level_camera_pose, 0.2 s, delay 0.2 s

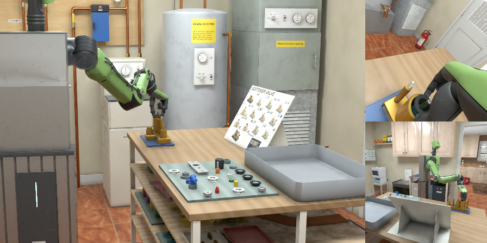R -118 452 2628, 1 100 0, 75 0 66, 22, tips 16 21 124, 15 72 125, 6 44 68, -10 41 60. Base. Camera 1401, 0 18 98, 100 0 0
R471613907501600500575500566022t500500500i500500500m500500500r500500500 B500500500

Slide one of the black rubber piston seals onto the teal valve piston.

R471613907501600500575500566027t500497500i500503500m500500501
